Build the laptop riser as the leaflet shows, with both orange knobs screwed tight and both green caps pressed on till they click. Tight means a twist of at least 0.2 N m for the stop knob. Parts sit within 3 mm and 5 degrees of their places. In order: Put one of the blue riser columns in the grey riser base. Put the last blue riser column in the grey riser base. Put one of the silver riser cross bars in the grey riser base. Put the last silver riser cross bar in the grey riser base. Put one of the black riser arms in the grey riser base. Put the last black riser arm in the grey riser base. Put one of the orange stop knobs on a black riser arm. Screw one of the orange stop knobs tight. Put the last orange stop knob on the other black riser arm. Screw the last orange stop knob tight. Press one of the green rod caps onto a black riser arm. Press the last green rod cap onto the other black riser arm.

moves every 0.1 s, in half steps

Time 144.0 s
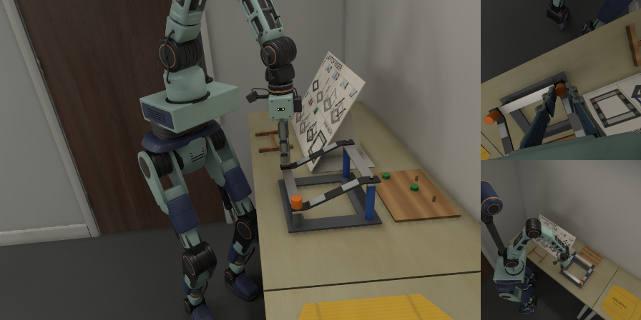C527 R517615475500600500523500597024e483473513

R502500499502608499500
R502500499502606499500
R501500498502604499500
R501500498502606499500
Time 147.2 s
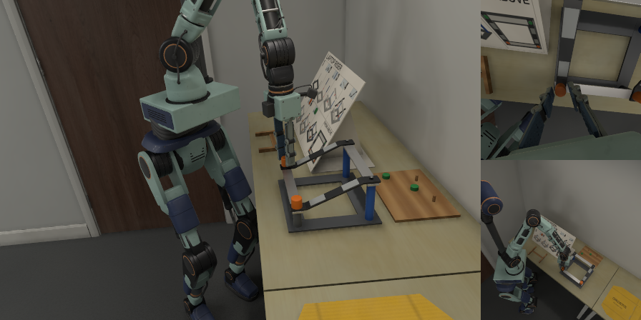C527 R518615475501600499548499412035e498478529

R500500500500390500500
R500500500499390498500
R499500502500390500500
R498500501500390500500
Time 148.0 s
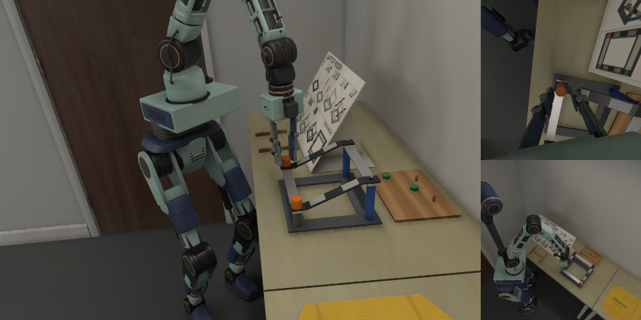C527 R517615475500600500584500554035e488474517

R500500500500390500500
R499500498499390498500
R499498498499392498500
R498498501500390500500
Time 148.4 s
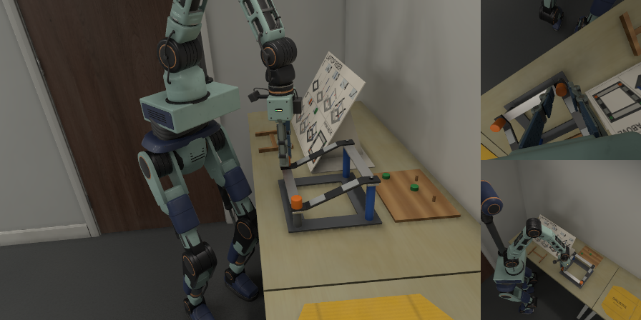C527 R517615475500600500517500599035e483474512

R498500501498392501500
R500502500498392501500
R500500500500390500500
R500500500500390500500
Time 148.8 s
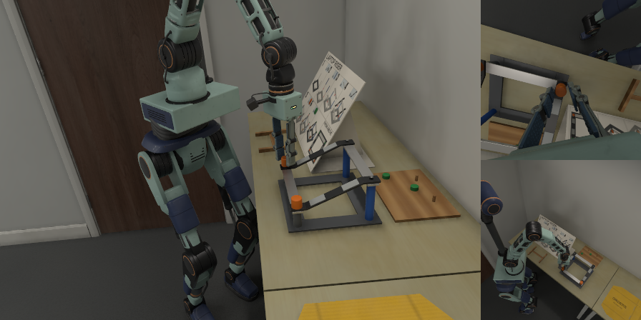C527 R517615475500600499448501585035e478474508

R500500500500398500465
R500500500500436500500
hold
hold
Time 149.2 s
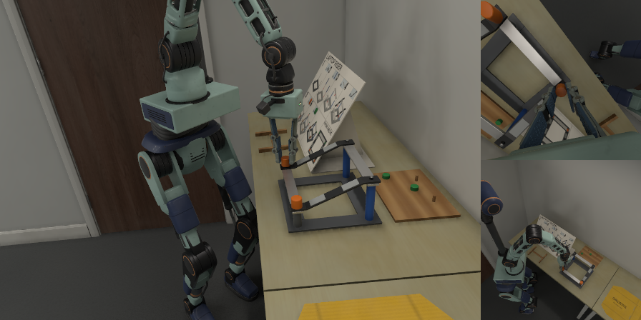C527 R518615475500600499409500541025e475474504

hold
hold
R501500502500508500500
R501500502500544500500e514498512
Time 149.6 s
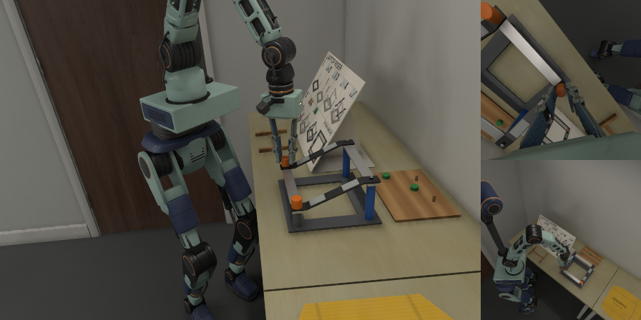C527 R517615475500600499410501544024e475474505

R501500502502584499500
R501500502502602499500
R501500502500606500500
R501500502500606500500
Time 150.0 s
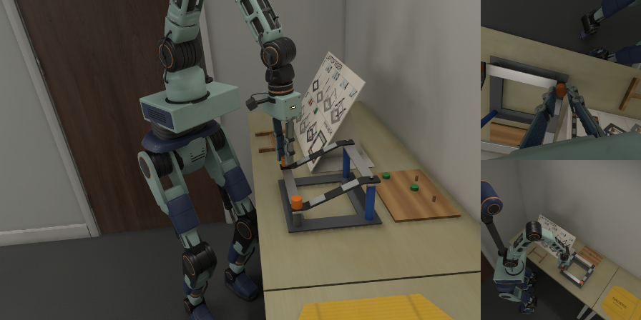C527 R517615475500600499459501591024e480473509

R502500499502606499500
R502500499502606499500
R502500499502608499500
R502500499502606499500e526504523
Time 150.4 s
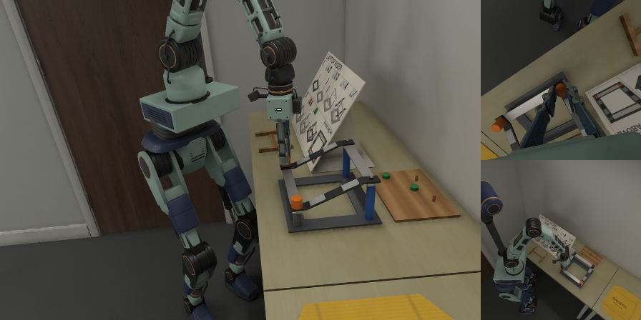C527 R517615475500600499537500593024e484473514

R502500499502606499500
R501502498502606499500
R501502498502604499500
R501502498502606499500
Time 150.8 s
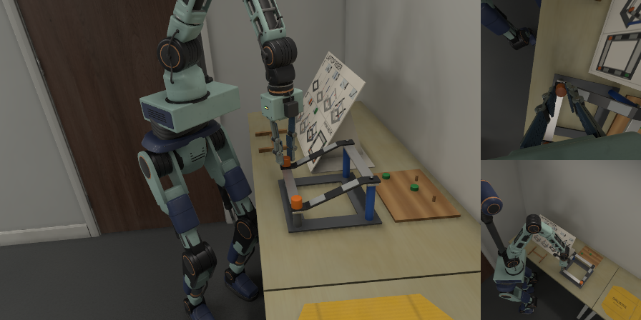C527 R517615475500600500592500540024e489474519

R501502498501606498500
R501502496499606498500
R501502496500608500500
R501502496500606500500
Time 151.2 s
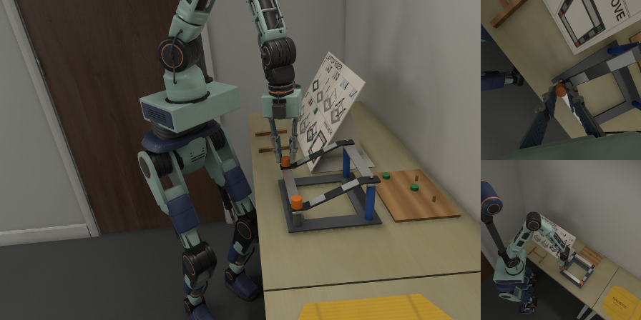C527 R518615475501600501592500462024e494476523

R501502496500606500500
R499502496500606500500e528514531
R499502496500606500500
R499502496501606502500
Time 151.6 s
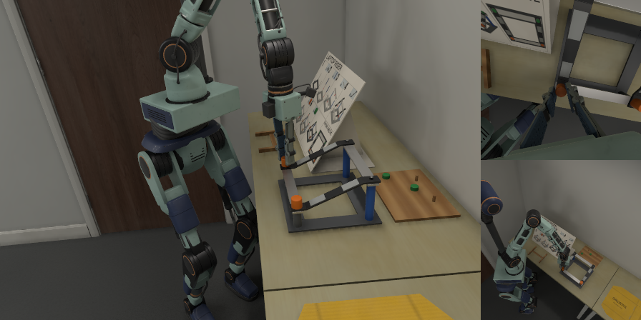C527 R518615475502600500538499407024e499478530

R499502496501606502500
R499502496501606502500
R499502496502608501500
R499502498502606499500
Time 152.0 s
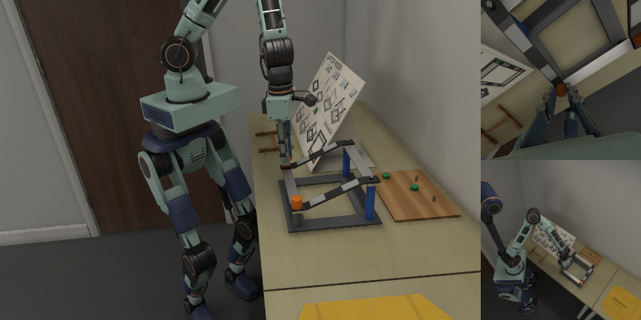C527 R518615475501600499460500409024e506483536

R499502498502598499500
R499502498500562500500e523520520
R499502498500522500500
hold
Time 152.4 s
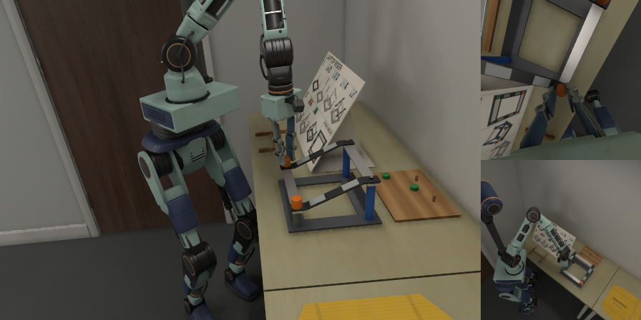C527 R518615475501600499422500437024e510486540

hold
R499502498500498500511
hold
hold
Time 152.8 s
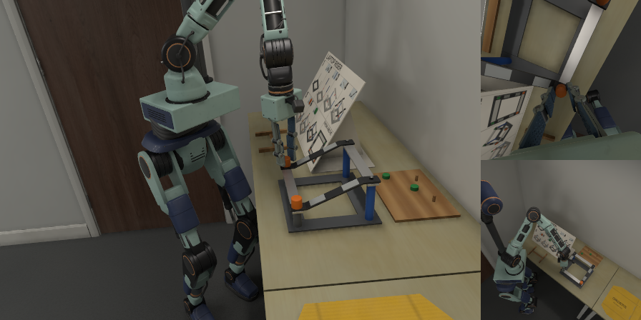C527 R518616475501600499422500437035e510486540

hold
R499500502500474500500
R501500502500430500500
R500500500500398500500
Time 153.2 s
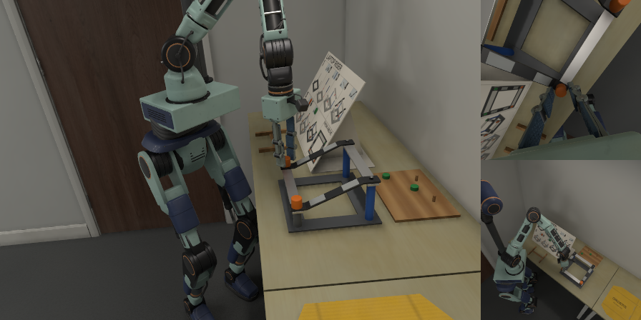C527 R518616475501600499440500420035e508484538

R500500500498388501500
R500498500498386501500
R499498502500386500500
R500500500500384500500
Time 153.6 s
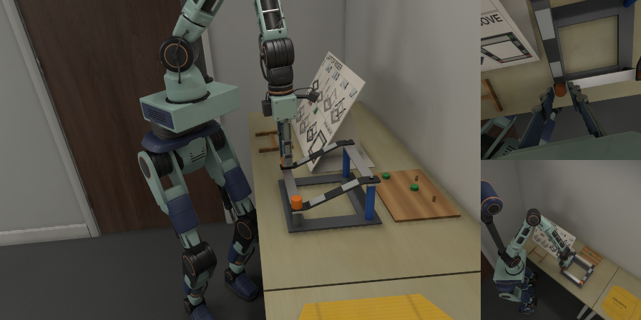C527 R518616475501600499509499400035e501479531

R500500500500386500500
R501500502500388500500
R500500500500386500500
R498500501500386500500
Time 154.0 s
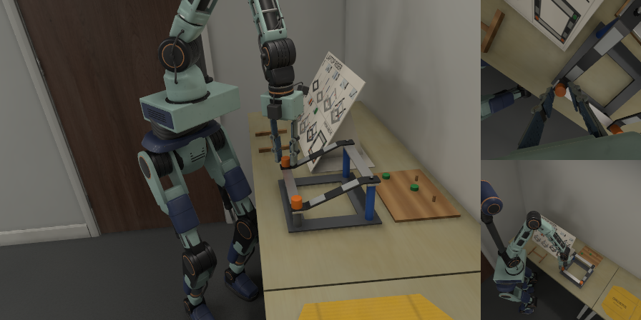C527 R518616475501600500587500451035e495476524

R500500500499388498500
R498500501499388498500e477492480
R498500501498388501500
R500500500498386501500
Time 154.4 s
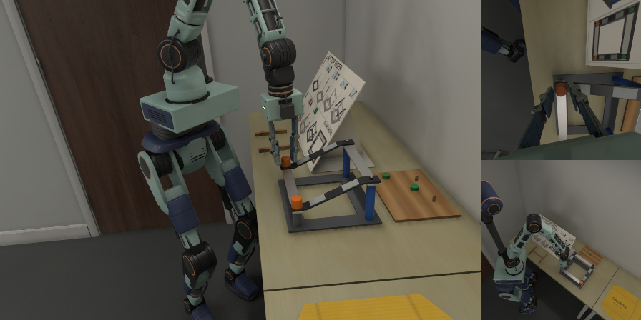C527 R517616475500600500594500534035e490475519

R500500500500386500500
R498500501500386500500
R500500500500388500500
R500498500500388500500
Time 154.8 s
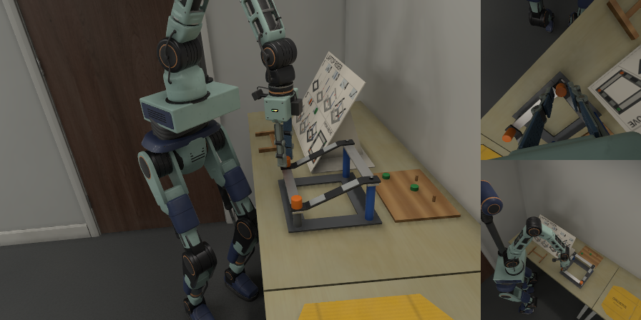C527 R517616475500600500536500593035e485474514

R499498498500388500500
R500500500500386500500
R500502500499386498500
R500500500499388498500
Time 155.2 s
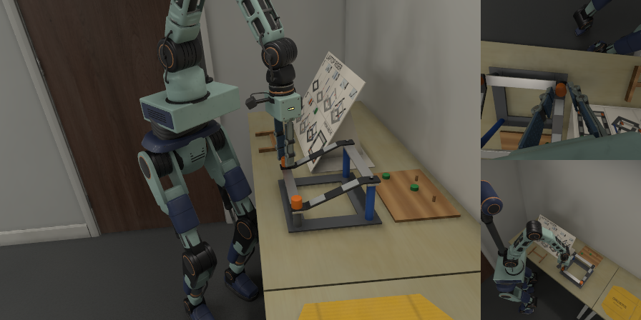C527 R518616475500600500454500589035e480474508

R500500500500386500500
R500500500498412501465
R500500500500458500500
hold
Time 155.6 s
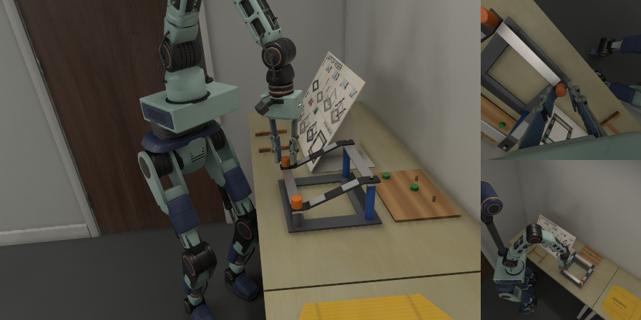C527 R518616475500600499411500546026e476474505

R500500500500500500500
hold
hold
R500500500500524500500
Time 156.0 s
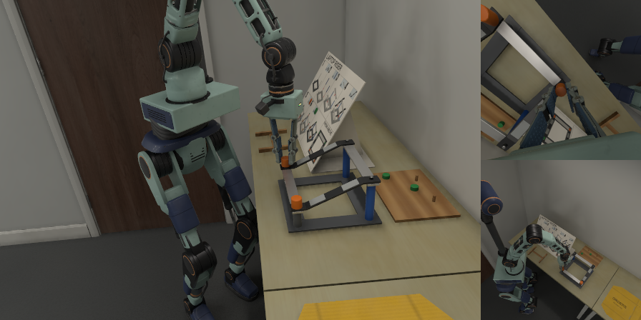C527 R518616475500600499411500546024e476474505

R500500500500566500500
R500500500500596500500e524498524
R500500500500606500500
R500500500500606500500
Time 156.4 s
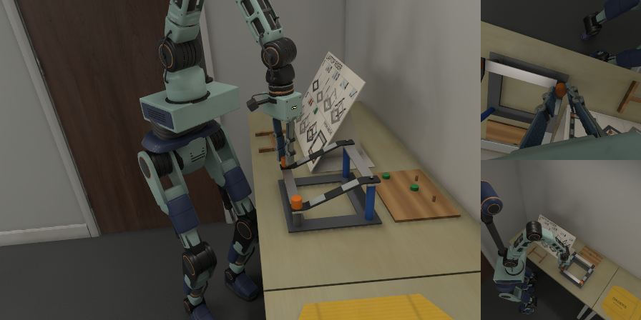C527 R517616475500600499446501584024e480473509

R500500500500606500500
R500500500502606499500
R500500500502606499500
R500500500502604499500
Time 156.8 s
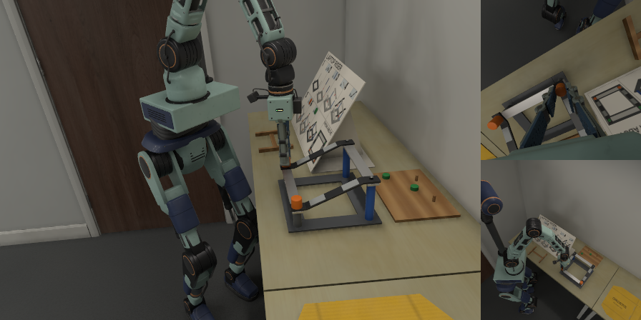C527 R517616475500600500522500598024e484473513

R500500500502606501500
R502500499502606501500
R502502499502606499500e524506524
R502502499499606498500
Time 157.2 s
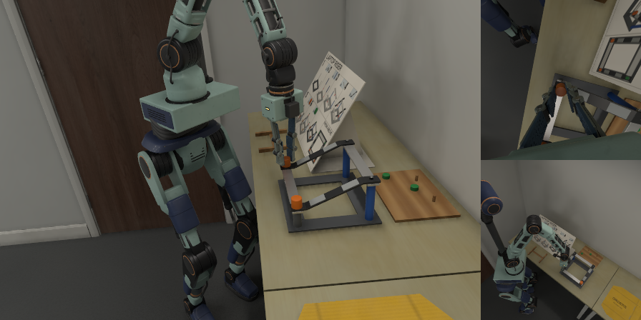C527 R517616475500600500590500544024e489475518

R502502499500606500500
R501502498502606499500
R501502498499606498500
R501502498500606500500
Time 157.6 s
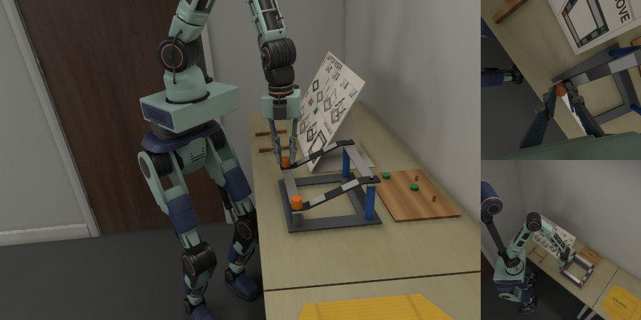C527 R517616475501600501594500467024e494476523

R501502498500606500500
R501502498500606500500
R501502498500606500500e531516532
R501502498500604500500
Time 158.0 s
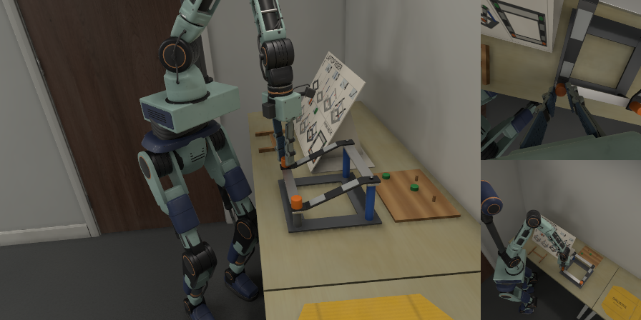C527 R517616475502600500542499409024e499478529

R501502498501604502500
R501502498501606502500
R501502498502606499500
R501502498502606499500
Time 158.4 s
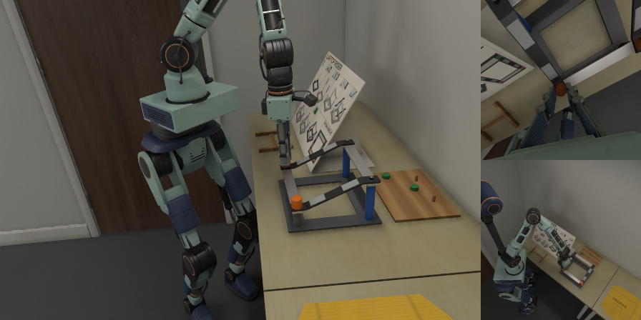C527 R517616475501600499465500406024e505482536

R501502498502606499500
R501502498500582500500e528526525
R501502498500540500500
R501502498500510500500
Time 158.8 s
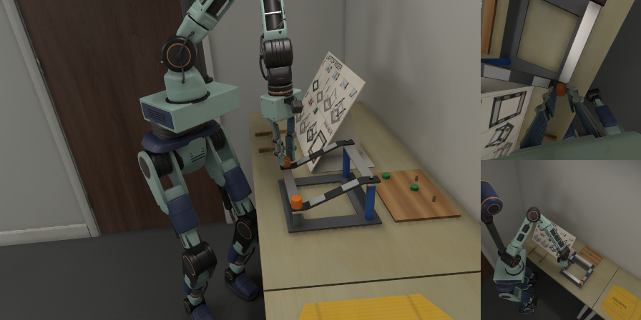C527 R517616475501600499420500440024e510487541

hold
hold
R501502498500498500511
hold
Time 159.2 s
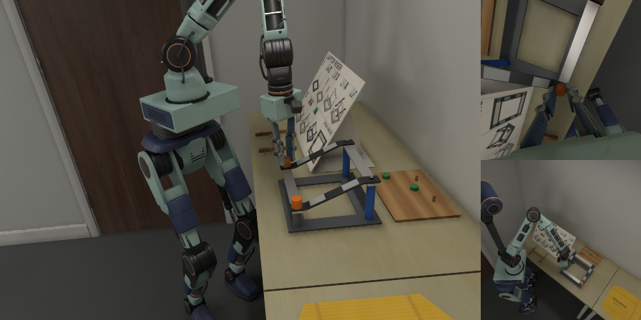C527 R518616475501600499419500441026e511487541

hold
hold
R498500501500476500500
R500500500500434500500
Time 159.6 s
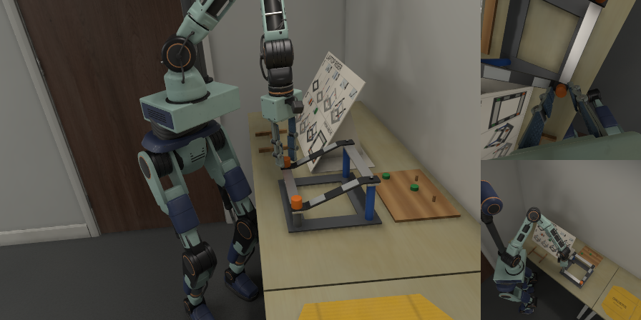C527 R518616475501600499421500439035e510486540

R500500500500404500500
R500500500500394500500
R501500502498394501500
R501498502498394501500
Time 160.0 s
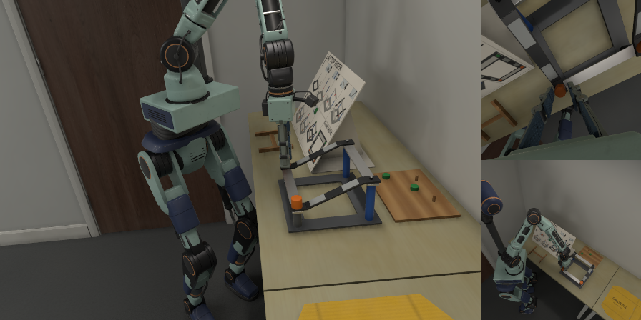C527 R518616475501600500478500402035e504481534

R498498501500394500500
R500500500500392500500
R500500500500394500500
R501500502500394500500
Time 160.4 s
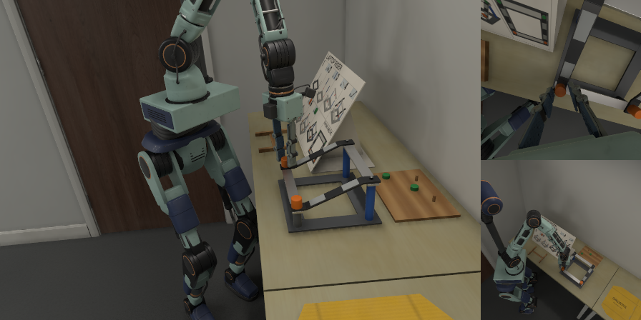C527 R518616475501600500563500422035e498478527

R498500501499394498500
R498500501499396498500e478492477
R500500500500396500500
R501500502498394501500
